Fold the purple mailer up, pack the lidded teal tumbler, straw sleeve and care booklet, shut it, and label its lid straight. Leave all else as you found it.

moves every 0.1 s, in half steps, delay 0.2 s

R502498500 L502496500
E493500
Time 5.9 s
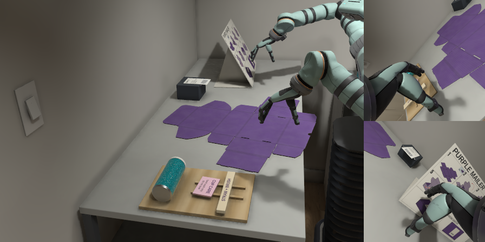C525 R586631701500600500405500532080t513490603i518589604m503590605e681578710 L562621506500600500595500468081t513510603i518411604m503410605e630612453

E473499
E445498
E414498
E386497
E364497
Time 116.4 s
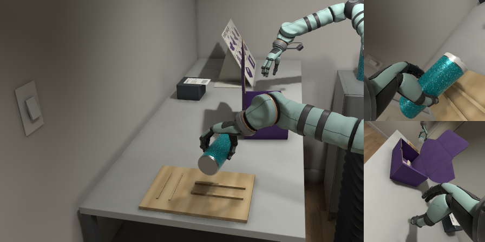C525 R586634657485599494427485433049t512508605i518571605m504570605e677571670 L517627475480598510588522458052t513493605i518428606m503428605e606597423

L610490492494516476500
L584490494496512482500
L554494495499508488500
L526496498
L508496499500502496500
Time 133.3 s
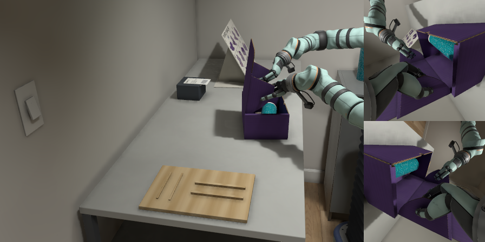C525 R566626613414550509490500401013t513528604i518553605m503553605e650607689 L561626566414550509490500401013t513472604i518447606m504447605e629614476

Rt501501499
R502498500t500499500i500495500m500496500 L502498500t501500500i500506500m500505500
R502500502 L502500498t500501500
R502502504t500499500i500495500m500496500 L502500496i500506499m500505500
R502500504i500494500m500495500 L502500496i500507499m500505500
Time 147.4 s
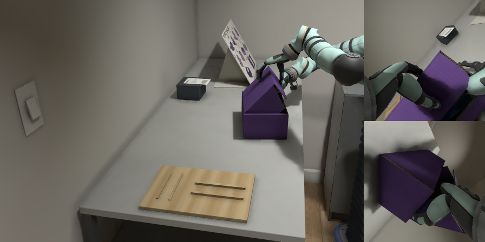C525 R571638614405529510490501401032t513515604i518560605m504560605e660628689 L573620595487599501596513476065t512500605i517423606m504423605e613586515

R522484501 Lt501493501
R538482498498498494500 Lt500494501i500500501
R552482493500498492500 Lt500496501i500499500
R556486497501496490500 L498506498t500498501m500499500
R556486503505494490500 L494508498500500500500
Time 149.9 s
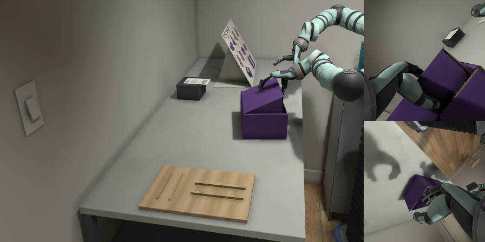C525 R589621636407537506519559422030t513517604i518560605m504561605e672582704 L574633595460592504589540477066t513501604i517421605m503423605e613598513

hold
Lt500498501
R500496498502500500500t500501500i500499500m500498500 L500498498500500498500m500500501
R496498500504500500500t500504500i500496500m500495500 L500494498499500488500t500499500
R488500505506500502500 L502490496497500478500t500499500m500500501
R479504513512498501500i500496500 L504488496497500474500t500500499i500499500m500499500
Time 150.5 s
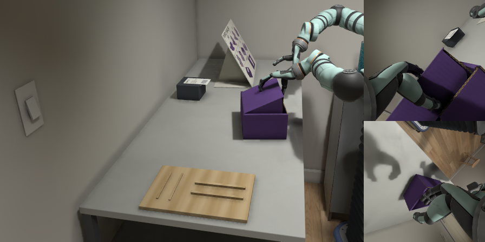C525 R589621636407537506519560422030t513518604i518560605m504560605e672582704 L574633595461592504589539477068t513502604i518421605m503423605e613598513

R469508520516498503500t500499500i500501500m500499500 L508490496499500472500t499500500i500498500m500499499
R463508520518498503500t500504499i500497499m500498499 L510492496499500474500t499501500i500498500m500499499
R463508522520498503500t500500501i500499500m499500500 L512494497497500478500t500504501i500497501m500497500
R463508522522498503500t500502500m500499500 L514500497497500482500t500508499i499494499m500491500
R463508524522498505500t501508498i500495499m500497499 L518510495499500488500t500506499i499495499m500492501
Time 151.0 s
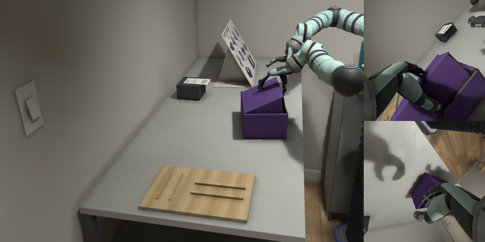C525 R581624640407535509519569430022t513521604i518557605m504555605e668584702 L575631595483599502596517477075t513504604i518416605m503417604e613594513

R461508524520498505500t500502500i500500501m501500500 L516524495500500496500t500503499m500494500
R461508522520498503500i500501500m500501500 L512532495500500504500m500497501
R461510522522496503500t499497501m500502501 L510532498500500508500
R461510522520496503500i500501500 L506528498500500508500i500501500m501501501e502516498
R461508524520498503500 L504522498e502512496
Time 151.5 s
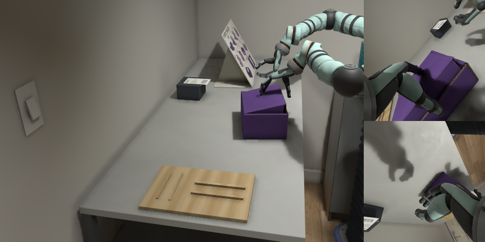C525 R570627648405530513519582446017t513525604i518554605m504554605e661586699 L579635594490599501597510477081t513511603i518409603m503407605e613595513

R461508524520498505500 L502514498i500501500m500503500e500510500
R461510524520498505500 L502508498500500500500m500504500
R461508524522498503500 Li500501501m500505501
R461508524522498503500 L502490498m500506502
R463510522520498505500 L502474498m500507502
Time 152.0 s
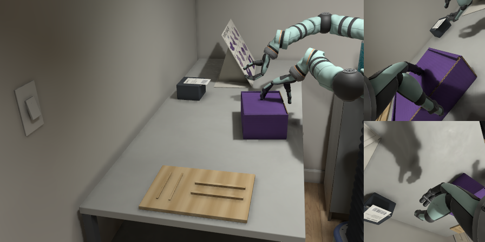C525 R558630655404524515517591463019t513523604i518555605m504555605e655589695 L580640594486599501596514477081t513511603i517410604m503406604e613598513

R463508522520498505500 L498444496502504500500m500504500
R463508524520498503500 L496424490502510500500m500500499
R463508522520498503500 L483436477504528500500
R463510520520498505500 L468462464506546500500m500498500
R463514518518498507500 L458478452508556500500
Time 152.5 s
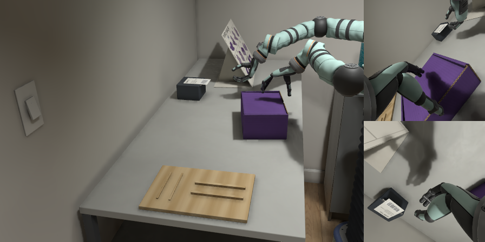C525 R547633662403518517516597483019t513523604i518555605m504556605e649592690 L579629593486599502595514473081t513511603i517411604m503412605e613592511

R463518516514498507500 L453484450510560500500
R465522514508500510500 L454482452510562500500
R467526514505500512500 L454482454510562501500
R469528512503500512500 L454482454510560501500
R471528511503500512500 L456482454508558502500
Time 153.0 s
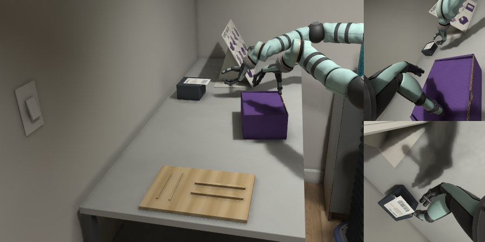C525 R535638668402510517510599498019t513523604i518555605m504556605e643597684 L567623582492598516570516430081t513511603i517411604m503410605e617596493

R478520507502500510500 L464486464508550502500
R488512503502500506500 L475488473506540502500
R496504502 L489492485504524502500
R502498500500500502500 L500496496
hold
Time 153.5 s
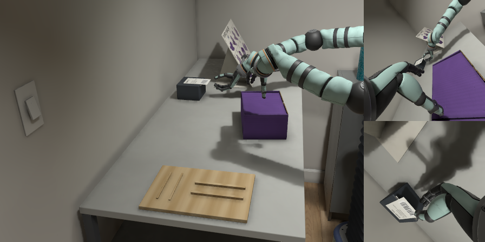C525 R528645670401501517501600501019t513523604i518555605m504556605e639604678 L556619572502597526528524407081t513511603i517411604m503410605e616600496

hold
hold
hold
hold
R504496500 L502498500
hold
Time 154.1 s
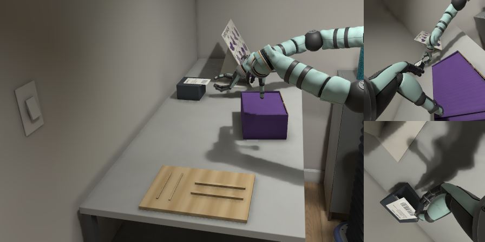C525 R527645671401500517500600501019t513523604i518555605m504556605e639604678 L555619572503597526525525406081t513511603i517411604m503410605e616600497

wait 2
R494496502
R484498505
R474500507498500500500
R470498509
R474496507500500502500
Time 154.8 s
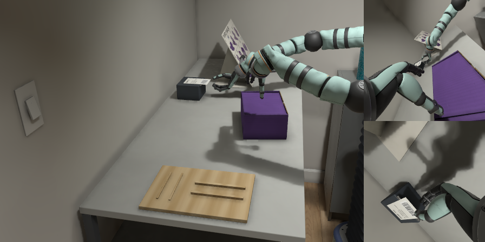C525 R525645672401500517500600501019t513523604i518555605m504556605e638604675 L555619572503597526525525406081t513511603i517411604m503410605e616600497

R482496507
R488494505
R494494500
R500496500
hold
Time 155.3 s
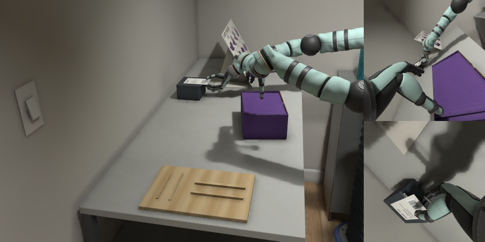C525 R518646674401500517500600500019t513523604i518555605m504556605e632606665 L555619572503597526525525406081t513511603i517411604m503410605e616600497

hold
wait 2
Rt500502500i500497500m500497500
Rt500505500i500495500m500495500
Ri500495500m500495500
Rt500504500i500495500m500494500
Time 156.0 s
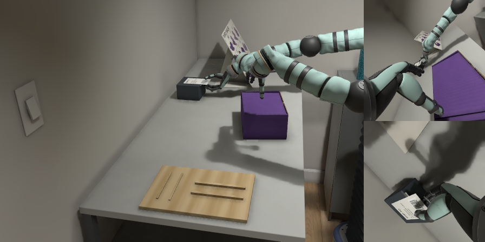C525 R517646674401500517500600500017t513524604i518554605m504554605e631606663 L555619572503597526525525406081t513511603i517411604m503410605e616600497

Rt500504500i500495500m500494500
Rt500504500i500495500m500494500
Rt500504500i500494500m500494500
Rt500504500i500494500
Rt500504500
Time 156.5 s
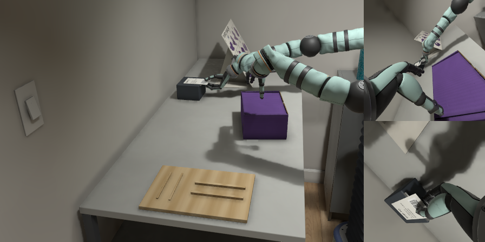C525 R517646674401500517500600500003t513531604i518547606m504545606e631606663 L555619572503597526525525406081t513511603i517411604m503410605e616600497

Rt500501499i500498499m500499499
Rt500505498i500496498m500497498
Rt501509496i499494497m500496497
Rt501510496i499493497m500496498
hold
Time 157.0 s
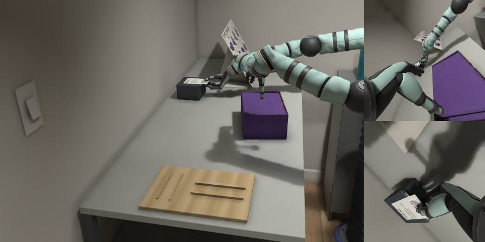C525 R517646674401500517500600500000t513532604i518543605m504543605e631606663 L555619572503597526525525406081t513511603i517411604m503410605e616600497

Rt501509497
R510494496 Lt500489502i500505501m500506500
R514492495 Lt500483502i500510501m500511500
R520486493 Lt500484501i500513501m500512500
R526478493 Lt500489500i500511500m500512500
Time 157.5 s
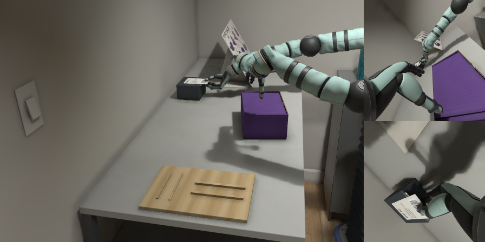C525 R517646674401500517500600500000t513533604i518542605m503542605e631606663 L555619572503597526525525406080t513506604i517414605m503413605e616600497

R532466490 Lt500490500i500511500m500512500
R537454488 L504496500t500487500i500510500m500512500
R541438486498500498500 Lt500486500i500511500m500512500
R547422482498498494500 Li500511500m500512500
R552424465498498492500e522448533 Lt500497500i500506500m500505500
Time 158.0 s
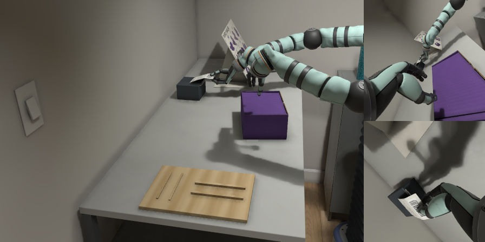C525 R524637672402500517500600500000t513533604i518542605m503542605e637601675 L556619572503597526525525406041t513486605i517432606m504432605e616600497

R557440443498496492500 L504496498t500498500i500506500m500505500
R560462421500494494500 Lt500496499i500504499m500502499
R561480405500492496500 Lt500499500i500503500m500503500
R561492397498492496500 Lt500495499i500504499m500502500
R561496395498492496500 Lt501490497i500507498m500503499
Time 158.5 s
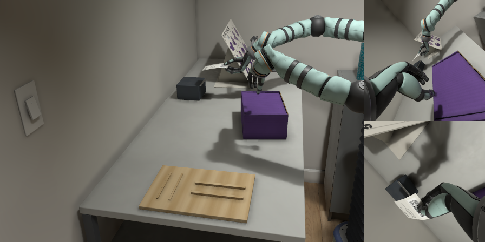C525 R539623657401506514506600499000t513533604i518542605m503542605e643590685 L556619572503597526525525406022t513477604i517443605m504442605e616600497

R563496393500492496500 L504496498t500501500i501499500m500501500
R563494393500492496500
R563494393500492496500
R563496393500492496500 L504498500m500499500
R563496395498492496500
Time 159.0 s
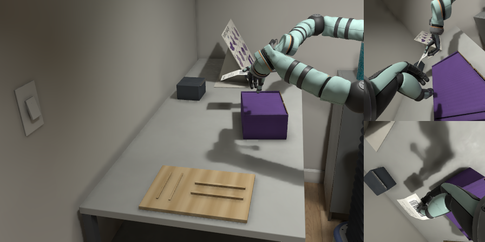C525 R556623628401509507509600498000t513533604i518542605m503542605e641588682 L556619571503597526525525406020t513476604i518444605m504444605e616600497

R563496395498490496500 L504496500
R561496397500490496500
R559496401500492496500
R552496417500494496500
R537496442
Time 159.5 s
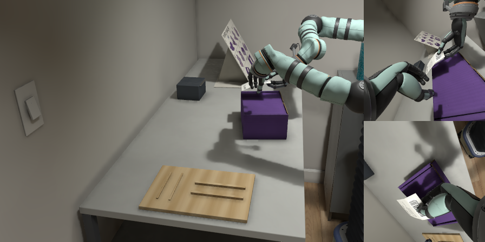C525 R573622599401512499512599498000t513533604i518542605m503542605e632586668 L556619571503597526525525406022t513478604i518443605m504443605e616600497

R520496469
R509496490498498500500
L504496502
hold
hold
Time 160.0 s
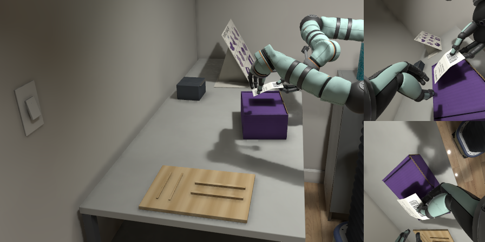C525 R580622588401513496514599498000t513533604i518542605m503542605e628584658 L556619571503596526525525406022t513478604i518443605m504443605e616600497

R502498500
R500500500502500498500 L502498502
R490506502503500488500 L500500508
R482512505503500478500 L501504518
R484516503501498474500t500509497 L498510532498500500500
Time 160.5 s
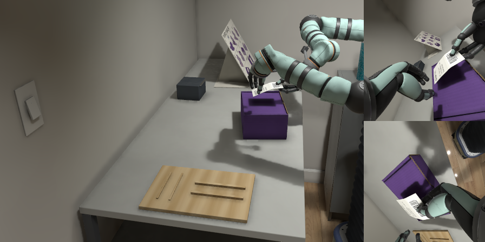C525 R579623588401516496516599499000t513533604i518542605m503542605e628584658 L556619572503596526525525406022t513478604i518443605m504443605e616600497

R492516502499498472500 L494512542
R496516502499500472500 L494514546
R496516502497500474500 L496516546
R498514500497500474500 L500520544
R500510500497500474500 L502524542
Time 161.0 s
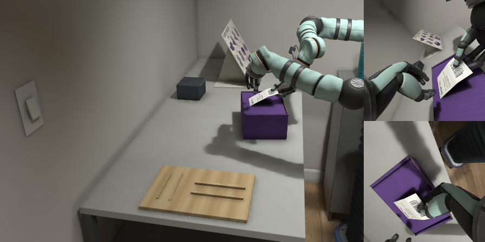C525 R576629588409540496540592499000t513533604i518542605m503542605e628584656 L554623582503597525525524406022t513478604i518443605m504443605e614601505

R500506500499500480500 L504524540
R502504500499500486500 L508524538
L507524528
L505522516
R502496500500500500500 L504520506
